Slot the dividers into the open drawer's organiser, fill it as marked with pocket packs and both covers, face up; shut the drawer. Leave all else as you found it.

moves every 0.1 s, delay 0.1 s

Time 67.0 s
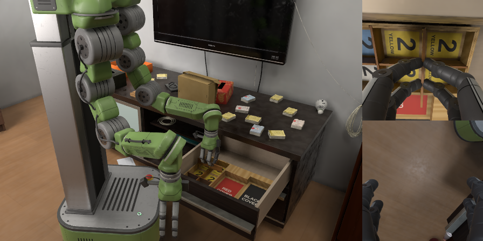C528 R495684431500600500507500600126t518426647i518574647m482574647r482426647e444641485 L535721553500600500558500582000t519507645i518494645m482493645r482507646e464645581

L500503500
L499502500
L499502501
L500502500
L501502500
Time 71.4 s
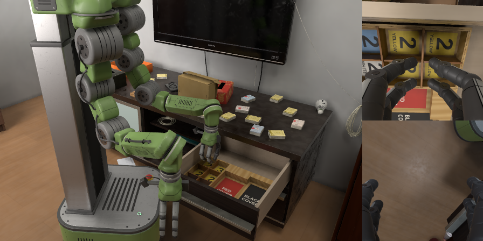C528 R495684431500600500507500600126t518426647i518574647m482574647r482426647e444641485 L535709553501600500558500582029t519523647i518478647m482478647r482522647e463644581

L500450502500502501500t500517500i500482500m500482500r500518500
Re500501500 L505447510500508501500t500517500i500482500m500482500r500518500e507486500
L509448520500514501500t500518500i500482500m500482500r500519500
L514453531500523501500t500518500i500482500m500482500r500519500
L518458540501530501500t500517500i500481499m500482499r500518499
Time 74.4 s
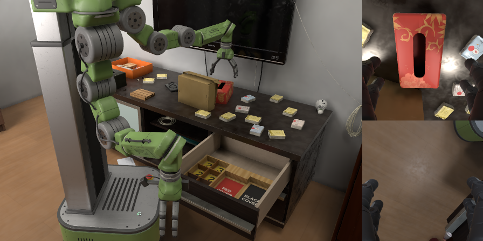C528 R495684431500600500507500600126t518426647i518574647m482574647r482426647e444641485 L561659685499600499594501465125t519570647i518430646m482430647r482570646e502593635

L499501503501500499500
hold
hold
L500499499
hold
Re502506498 L499505498e499510498
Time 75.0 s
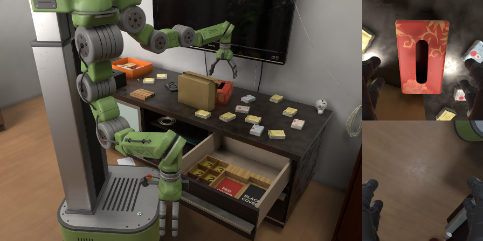C528 R495684431500600500507500600126t518426647i518574647m482574647r482426647e444641485 L561659685500600500594500465125t519570647i518430646m482430647r482570646e502593636

L497516496e498516497
L496524495e497516496
L497524496
L497524496
L498521497
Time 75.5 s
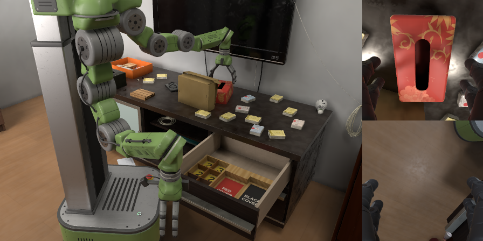C528 R495684431500600500507500600126t518426647i518574647m482574647r482426647e444643484 L560671684500600500594500465125t519570647i518430646m482430647r482570646e501601634

L498519498
L499518499
L499513500
L500505500
hold
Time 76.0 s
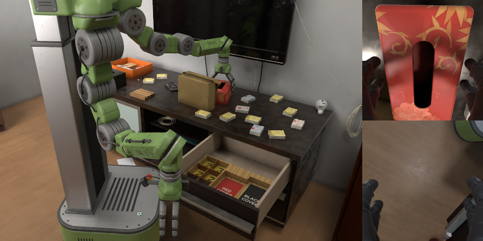C528 R495684431500600500507500600126t518426647i518574647m482574647r482426647e444643484 L560679683500600500594500465125t519570647i518430646m482430647r482570646e501603635

L499499499
Lt500494500i500507501m500505500r500494501
Lt500488500i500512500m500511500r500488500
Lt500489500i500512500m500511500r500488500
Lt500492500i500510500m500510500r500490500
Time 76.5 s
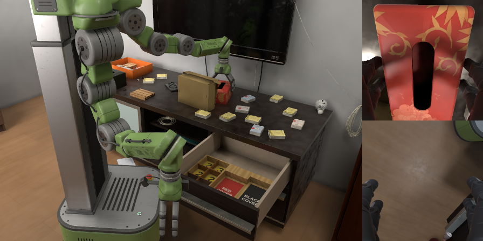C528 R495684431500600500507500600126t518426647i518574647m482574647r482426647e444643484 L560679683500600500594500465107t519561647i518439647m482438647r482561647e501603635

Lt500504500i500502500m500501500r500499500
Lt500501501i500509502m500507502r500492502
Lt500495502i500516502m500514502r500484502
Lt500490502i500520502m500519502r500479502
hold
Lm500517501
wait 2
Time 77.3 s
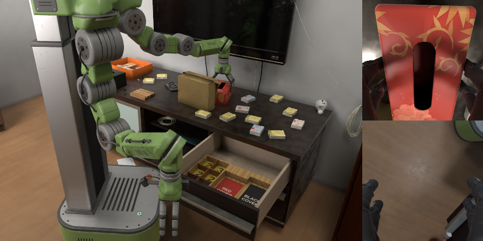C528 R495684431500600500507500600126t518426647i518574647m482574647r482426647e444643484 L560679683500600500594500465104t519561648i518442647m482442647r482561647e501603635

Lm500516501
hold
L499498499
L499498498
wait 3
L503486497
L509474493
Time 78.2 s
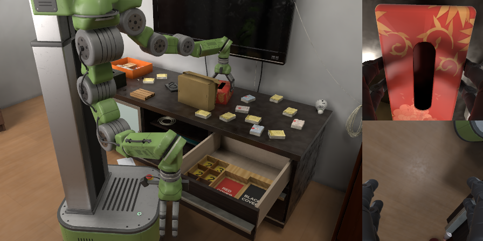C528 R495684431500600500507500600126t518426647i518574647m482574647r482426647e444643484 L560679683500600500594500465104t519561648i518442647m482442647r482561647e501603634

L523470484502501499500
L534473473503503499500
L543476463503504499500
L543481457503504499500
L536485449502503499500
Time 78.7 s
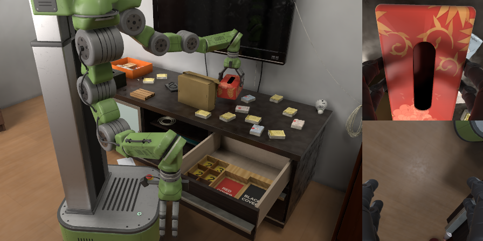C528 R495684431500600500507500600126t518426647i518574647m482574647r482426647e444643484 L577666670501600504592501461104t519561648i518442647m482442647r482561647e511596626

L527489442500502499500
L519493438
L513496436498500500500
L508498435498500501500
L507499435498500501500
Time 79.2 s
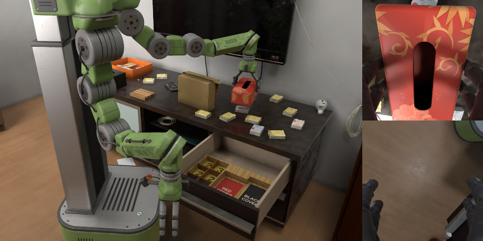C528 R495684431500600500507500600126t518426647i518574647m482574647r482426647e444643485 L589662637502600504591500459104t519561648i518442647m482442647r482561647e514600609

L506499435497500501500
L506499435
L505499434498501501500
L504499434498500501500
L502497435497500501500
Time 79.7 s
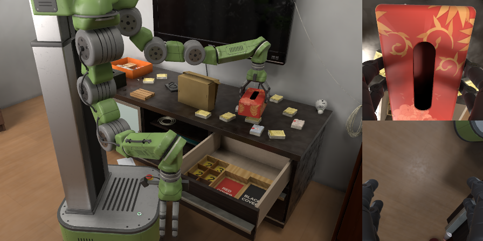C528 R495684431500600500507500600126t518426647i518574647m482574647r482426647e444643485 L592662601500600501591501458104t519561648i518442647m482442647r482561647e515603592

L499496435497501501500
L492493436497503501500
L484491439496505501500
L474493443495507502500e484506478
Re500499500 L466499448496508502500e478510481
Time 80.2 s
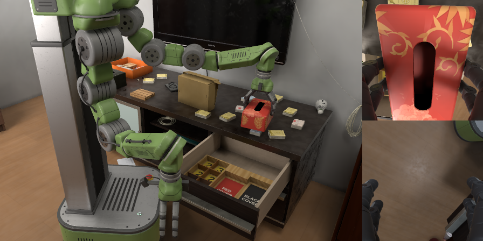C528 R495684431500600500507500600126t518426647i518574647m482574647r482426647e444643485 L587659567498600496589500454104t519561648i518442647m482442647r482561647e511604578

L463512451498507501500
L463526454500505500500
L465536458501503499500
L467541461502503499500
L469543462502503499500
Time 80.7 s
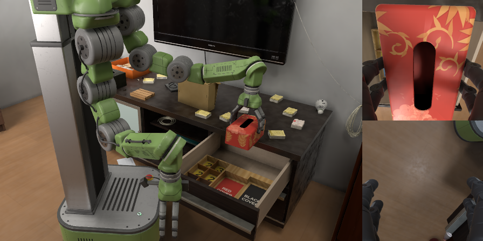C528 R495684431500600500507500600126t518426647i518574647m482574647r482426647e444643485 L568672541497600496584500445104t519561648i518442647m482442647r482561647e496618569

L470542463502502498500
L471540467502502498500
L474536471501502499500
L481527477500501499500
L486519484500501499500
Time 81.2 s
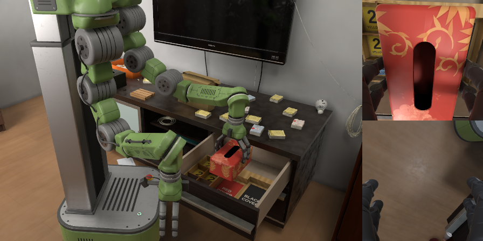C528 R495684431500600500507500600126t518426647i518574647m482574647r482426647e444643485 L553693523499600500581501442104t519561648i518442647m482442647r482561647e487627562

L493509492
hold
hold
hold
hold
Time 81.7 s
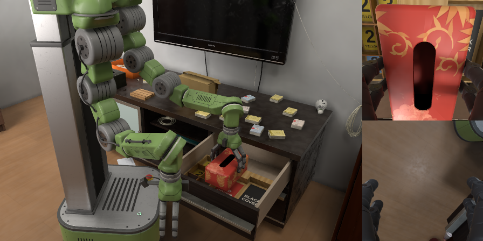C528 R495684431500600500507500600126t518426647i518574647m482574647r482426647e444643485 L551697520500600500581500441104t519561648i518442647m482442647r482561647e486628562

hold
L500499502
hold
hold
hold
L499510501
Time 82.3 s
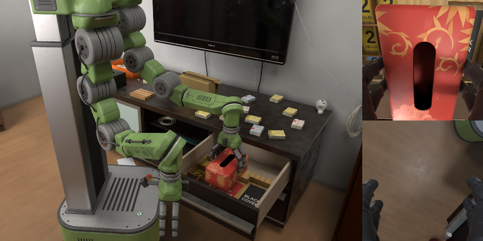C528 R495684431500600500507500600126t518426647i518574647m482574647r482426647e444643485 L551698520500600500581500441104t519561648i518442647m482442647r482561647e486628562

L499521501
L499526502
L500525502
L500521502
L500515501
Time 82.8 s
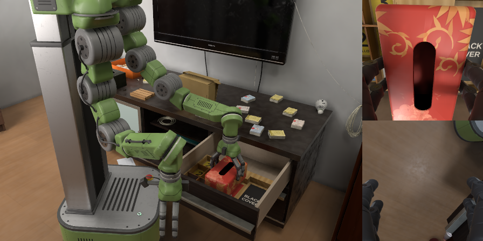C528 R495684431500600500507500600126t518426647i518574647m482574647r482426647e444643485 L551710521500600500581500441104t519561648i518442647m482442647r482561647e488629561

L499513501
L499512500
L499512500
L500512500
L499513501
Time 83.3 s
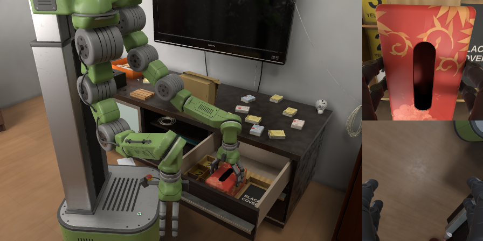C528 R495684431500600500507500600126t518426647i518574647m482574647r482426647e444643485 L551719521500600500581500441104t519561648i518442647m482442647r482561647e490629560

L500510501i500517501r500478502
L499506501
L500501500
hold
hold
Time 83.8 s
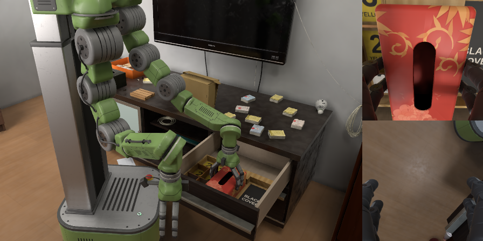C528 R495684431500600500507500600126t518426647i518574647m482574647r482426647e444643485 L551721521500600500581500441104t519561648i518442647m482442647r482561647e491629559

Lt500494501i500513501m500512501r500484502
Lt500498501i500504501m500504501r500495501
Lt500501500i500499500m500499500r500501500
Lt500501500i500499500m500499500r500501500
Lt500502500i500498500m500498500r500501500
L499500501t500502500i500498500m500498500r500502500
Lt500504500i500494500m500495500r500505500
Lt500503499m500495500r500504500
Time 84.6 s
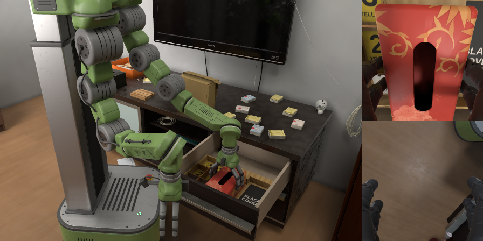C528 R495684431500600500507500600126t518426647i518574647m482574647r482426647e444643485 L551721521500600500581500441112t519566648i518437647m482438647r482565646e491629559

Li500496500r500502500
Lt500500499m500498499
L500497500
L500487500
L500477500m500499500
L499474500
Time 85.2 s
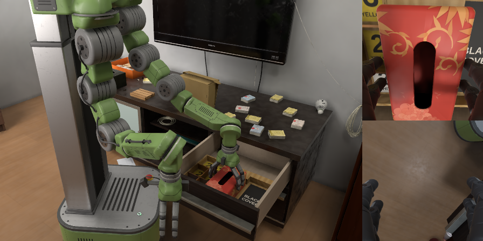C528 R495684431500600500507500600126t518426647i518574647m482574647r482426647e444643485 L551717521500600500581500441118t519567647i518433647m482434646r482567646e489629560

L499477501
L500486501
hold
hold
L499499500
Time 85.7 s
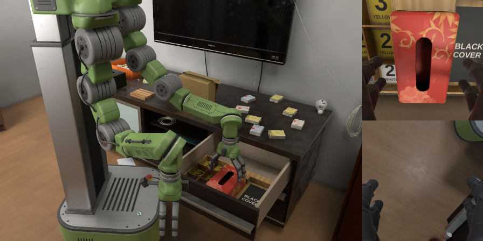C528 R495684431500600500507500600126t518426647i518574647m482574647r482426647e444643485 L551710521500600500581500441118t519567647i518433647m482433647r482567646e487629561

hold
L501494505500497500500t500494500i500505500m500506500r500494500
L504485513500492500500t500489500i500511500m500511500r500488500
L507474522500487500500t500489500i500511500m500512500r500488500
L510463530500482500500t500492500i500511500m500512500r500488500
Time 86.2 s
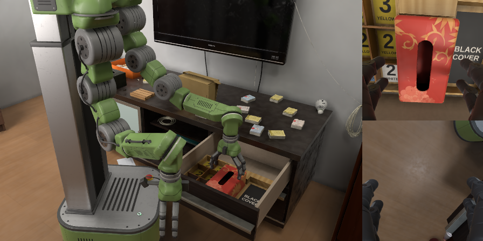C528 R495684431500600500507500600126t518426647i518574647m482574647r482426647e444643485 L552706524500600500585500448102t519559647i518441647m482441647r482559647e486630564

L512457536500478500500t500495500i500511500m500512500r500488500
L514453539501475500500t500496500i500511500m500512500r500488500
L515451541501474501500t500495500i500511500m500512500r500488500
L514451541500474501500t500493500i500512500m500512500r500488500
L514450541500474501500t500491500i500512500m500512500r500488500
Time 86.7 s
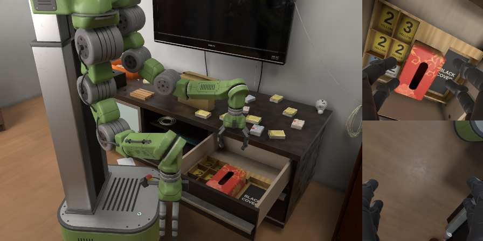C528 R495684431500600500507500600126t518426647i518574647m482574647r482426647e444643484 L560679546500600500600499494073t519548647i518459647m482461647r482539646e488626573

L514450541501474501500t500491500i500510500m500505500r500495500
L515450542501474501500t500491500i500505500m500505500r500495500
L515450542501474501500t500489500i500503500
L514452543501474500500t500498500i500506499m500507499r500494499
L512454545501473500500t500499500i500501500m500501500r500499500
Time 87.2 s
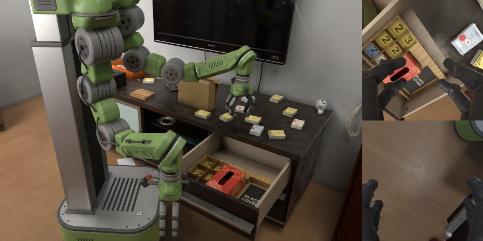C528 R495684431500600500507500600126t518426647i518574647m482574647r482426647e444643485 L567655566500600500593500537050t519534647i518468647m482468647r482531647e495613580

L509457550500472501500t500499500i500501500m500501500r500499500
L505462553500471501500t500493499i500506499m500506499r500494499
L501469557501471500500t500498500i500499500m500499500r500501500
L498476560501472500500t500498500
L494483563500472500500
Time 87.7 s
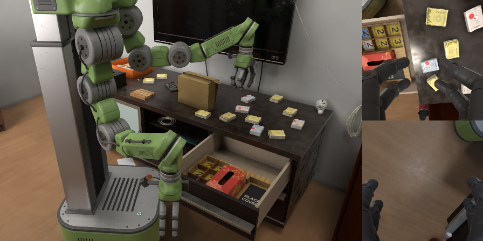C528 R495684431500600500507500600126t518426647i518574647m482574647r482426647e444643485 L571635595500600500561500579044t519531646i518472646m482472646r482528646e499599592

L491488563500472500500
L488494563501473500500
L486497563501474500500
L483499563501474500500
L480500562500474500500
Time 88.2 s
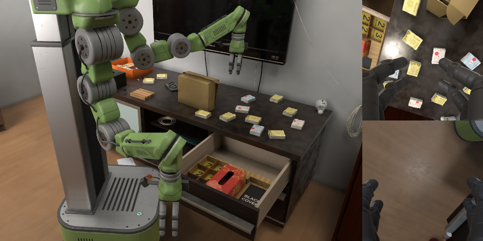C528 R495684431500600500507500600126t518426647i518574647m482574647r482426647e444643485 L566631629500600499514501599045t519531647i518470647m482470646r482531646e497596608

L477500560500474500500
L473499559501474500500
L469499557501474500500
L466499555501474500500
L463499552501474500500
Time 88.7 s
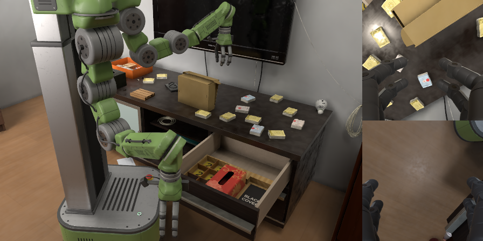C528 R495684431500600500507500600126t518426647i518574647m482574647r482426647e444643485 L552631662500600499465501594045t519531647i518470647m482470646r482531646e492596623

L459499550501474501500
L457499548500474501500
L455499547500474500500
L453499544501474500500
L451499543501474500500
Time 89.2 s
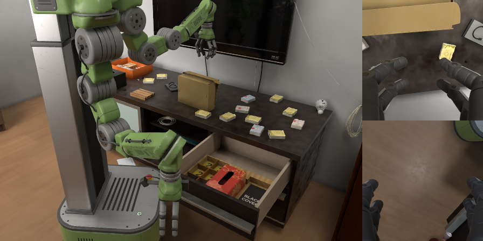C528 R495684431500600500507500600126t518426647i518574647m482574647r482426647e444643484 L529631689500600499424501566045t519531647i518470647m482470646r482531646e482596635

L449499540501474500500
L447499536501474501500
L445499533501473501500
L442499529500473500500
L440499525500474500500
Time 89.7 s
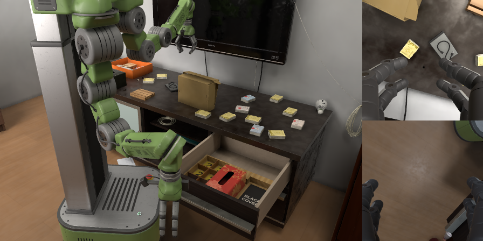C528 R495684431500600500507500600126t518426647i518574647m482574647r482426647e444643484 L498631711500600499401501516045t519531647i518470647m482470646r482531646e470596645

L439498522501474501500
L438499519501474501500
L437499516500475500500
L437499515500475500500
L437499515500474501500
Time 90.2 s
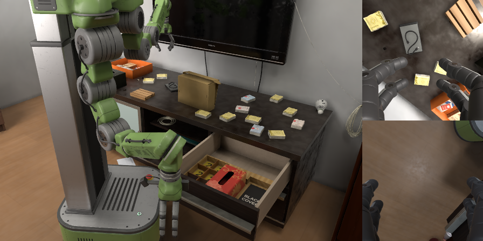C528 R495684431500600500507500600126t518426647i518574647m482574647r482426647e444643484 L468631721501600499404501472045t519531647i518470647m482470646r482531646e454596651

L440499515501475501500
L445499513501478500500
L454499510501482500500
L466498508500486501500
L479498505500492501500
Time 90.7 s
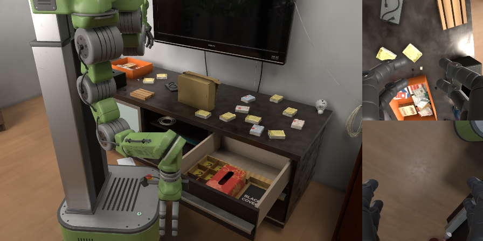C528 R495684431500600500507500600126t518426647i518574647m482574647r482426647e444643484 L439631729501600500423500436045t519531647i518470647m482470646r482531646e441596658

L491499501
L498499499501499500500
hold
hold
hold
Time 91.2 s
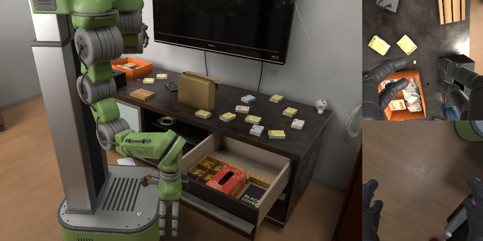C528 R495684431500600500507500600126t518426647i518574647m482574647r482426647e444643484 L435631730500600500427500432045t519531647i518470647m482470646r482531646e440596658

hold
L501500498
hold
L500499499
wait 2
B499501501
B491504510
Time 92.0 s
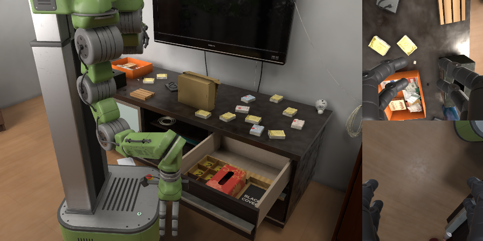C528 R495684431500600500507500600126t518426647i518574647m482574647r482426647e444643485 L435631730500600500427500432045t519531647i518470647m482470646r482531646e440596658

B478510526
B466515539
B462517543
B468515536
B482508521
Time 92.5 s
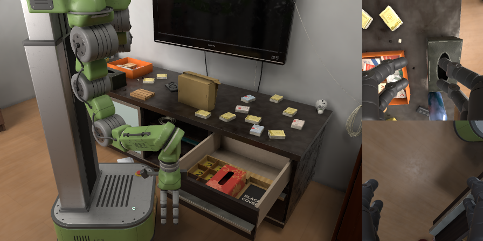C528 R492683450501600500494500600126t518426647i518574647m482574647r482426647e435643495 L394632738501600500436500423045t519531647i518470647m482470646r482531646e409596667

hold
hold
hold
hold
hold
